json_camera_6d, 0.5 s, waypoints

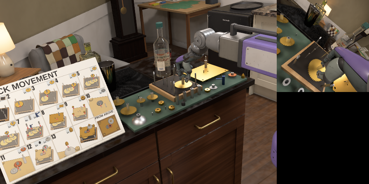R 198 -61 1235, 11 87 48, -57 -34 74, 7, tips 15 29 122, 15 66 123, 6 36 86, -9 31 78, -18 32 70. Base. Camera 599, -12 -89 -45
{"arm": {"position": [0.198, -0.061, 1.235], "rotation": [-0.811, 0.355, -0.464, -0.575, -0.340, 0.744], "gripper": 0.007, "thumb": [0.015, 0.029, 0.122], "index": [0.015, 0.066, 0.123], "middle": [0.006, 0.036, 0.086], "ring": [-0.009, 0.031, 0.078], "little": [-0.018, 0.032, 0.070]}, "base": [0.000, 0.000, 0.000]}

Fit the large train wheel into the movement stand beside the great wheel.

{"arm": {"position": [0.147, -0.083, 1.194], "rotation": [-0.778, 0.370, -0.508, -0.620, -0.320, 0.717], "gripper": 0.008, "thumb": [0.015, 0.028, 0.122], "index": [0.015, 0.066, 0.123], "middle": [0.006, 0.037, 0.087], "ring": [-0.009, 0.031, 0.077], "little": [-0.018, 0.032, 0.071]}, "base": [0.000, 0.000, 0.000]}
